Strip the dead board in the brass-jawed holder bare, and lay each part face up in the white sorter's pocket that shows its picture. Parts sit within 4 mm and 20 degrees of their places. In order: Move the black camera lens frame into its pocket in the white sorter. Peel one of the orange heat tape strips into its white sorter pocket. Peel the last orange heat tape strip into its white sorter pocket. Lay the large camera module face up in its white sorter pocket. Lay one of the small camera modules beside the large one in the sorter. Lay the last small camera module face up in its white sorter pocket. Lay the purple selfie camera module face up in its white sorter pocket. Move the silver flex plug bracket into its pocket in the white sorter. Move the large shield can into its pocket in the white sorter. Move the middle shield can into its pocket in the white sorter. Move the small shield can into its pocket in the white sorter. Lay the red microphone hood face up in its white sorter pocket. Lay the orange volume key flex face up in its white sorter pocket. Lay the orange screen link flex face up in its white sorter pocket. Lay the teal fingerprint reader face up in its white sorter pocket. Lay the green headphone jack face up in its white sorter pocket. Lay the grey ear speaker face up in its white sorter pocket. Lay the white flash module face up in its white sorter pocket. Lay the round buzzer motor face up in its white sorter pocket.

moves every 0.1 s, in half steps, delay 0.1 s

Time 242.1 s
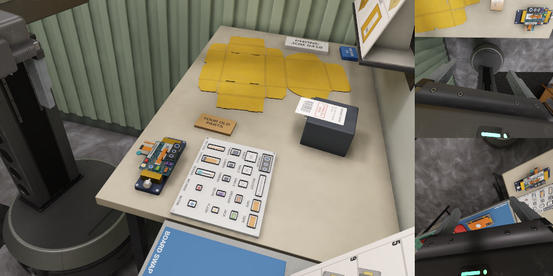C540 R439565329500600500548500588110e379481318 L464556445500600500452500412110e493476500

hold
B502500505
B506500519
R503500500 B510500537
R507500503 L505502504 B514501551
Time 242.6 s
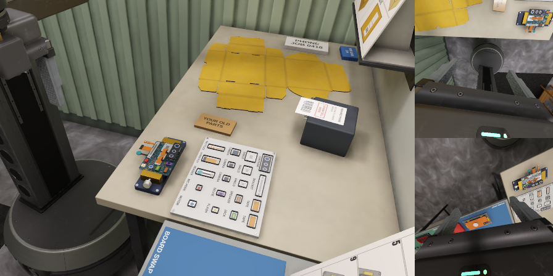C540 R444565331500600500545500589110e384481317 L466556448500600500455500411110e493476502

R508500504 B518501561
B519501563
R502500503 L501500502 B517501558
B514501550
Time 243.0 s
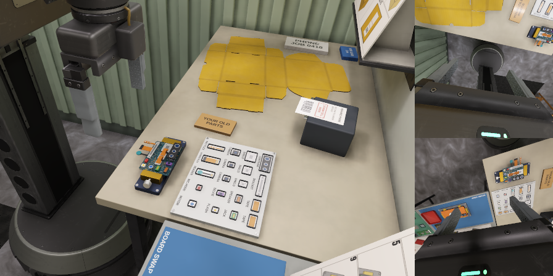C540 R474566344500600500528500596110e414481319 L474557463500600500472500404110e490476520

R494498499 B510500534
L496498498 B505500516
R494500495
L496498495
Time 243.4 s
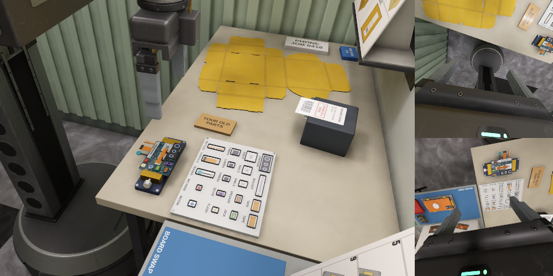C540 R487565352500600500520500598110e434481323 L476557471500600500480500402110e487476531

hold
hold
hold
hold
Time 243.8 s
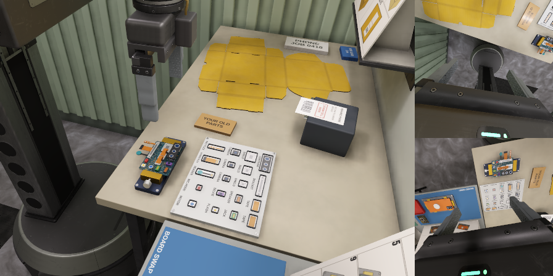C540 R486566352500600500520500598110e433481323 L476556470500600500480500402110e487476531

hold
hold
R499508513500500500460
R500516527500498500460
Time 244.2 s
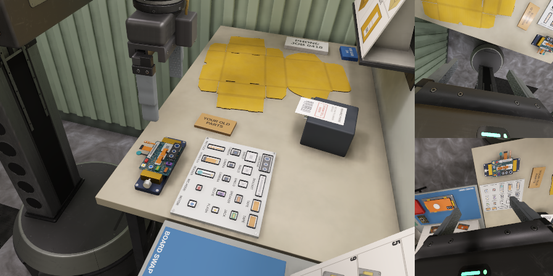C540 R486566352500600500520500598110e433481323 L476556470500600500480500402110e487476531

R500528547500484500460
R499540560500466500460
R498554573500446500460
R497566581500432500460e556520536
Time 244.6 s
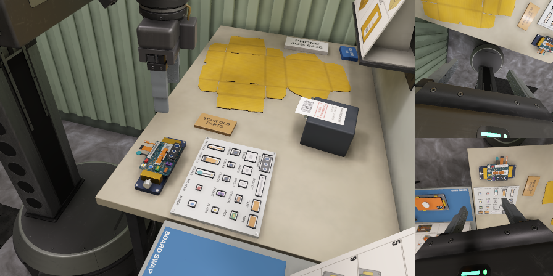C540 R486572361500600500505500600070e438483325 L476556470500600500480500402110e487476531

R498580583500428500461e562528541
R499588577500426500500e566536546
R500594564502428499500e561548540
R498596551502426499500
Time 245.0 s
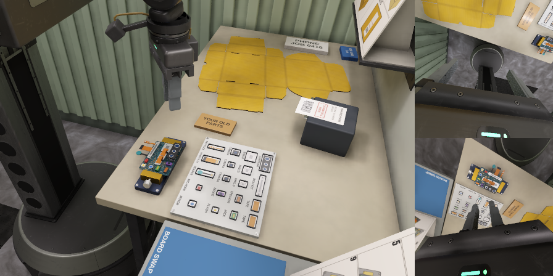C540 R486588377500600499456501590024e450489334 L476556470500600500480500402110e487476531

R497590534502428499500
R498578521500428500500
R501562512500428500500e525556504
R500548507500430500500
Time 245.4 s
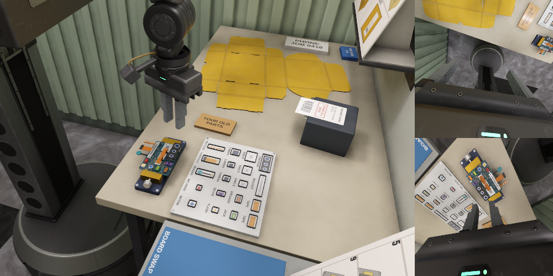C540 R486605384500600500418500558024e460499339 L476556470500600500480500402110e487476531

R500532503502448499500
R498518501502468499500
R499506498500486500500
hold
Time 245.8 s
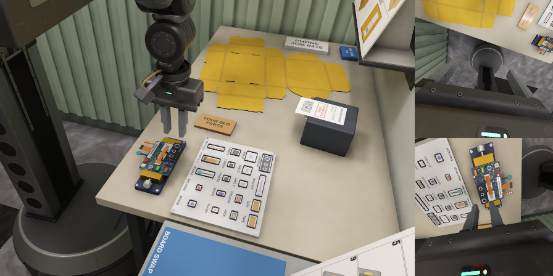C540 R486611384500600500404500529024e462506339 L476556470500600500480500402110e487476531

R500500500
hold
hold
R500512500
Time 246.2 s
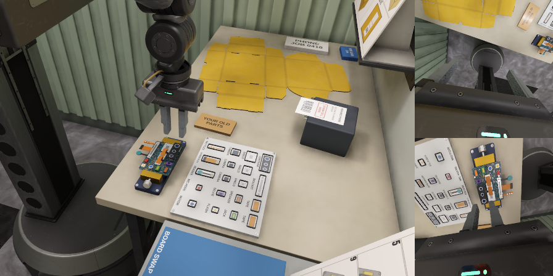C540 R486611384500600500404500528024e463506340 L476556470500600500480500402110e487476531

R501524502
R502538503
R504544505
R502542503
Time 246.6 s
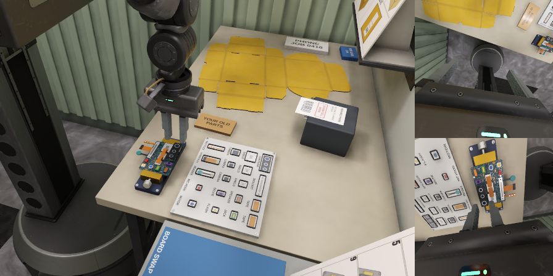C540 R486617385500600500404500528024e464510340 L476556470500600500480500402110e487476531

R500530500e505532496
R500518500e500528490
R500508500e499520491
R500504500e499510496
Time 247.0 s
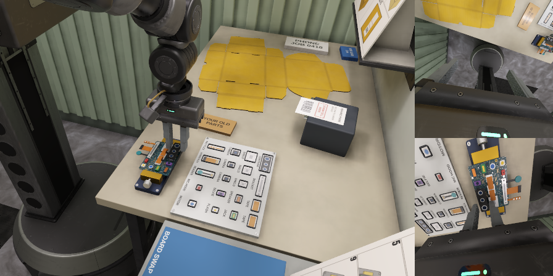C540 R486622385500600500404500528024e465516340 L476556470500600500480500402110e487476531

Re499504496
hold
R500500500500500500487
hold
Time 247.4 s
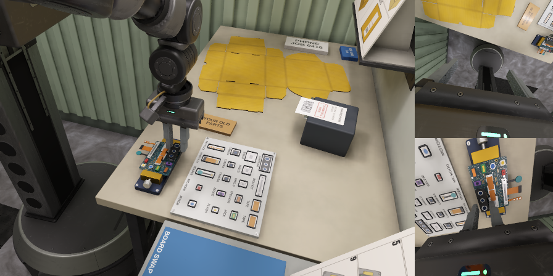C540 R486623385500600500404500528024e465518339 L476556470500600500480500402110e487476531

hold
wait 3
R500498500499500498504
R500496500
R500494500
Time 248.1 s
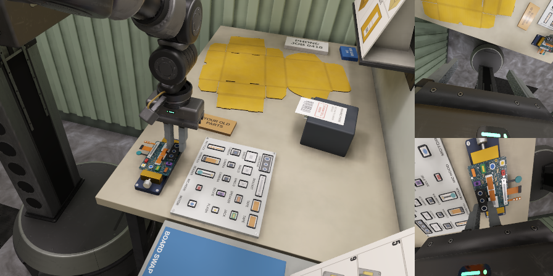C540 R486622385500600500404500528018e465517340 L476556470500600500480500402110e487476531

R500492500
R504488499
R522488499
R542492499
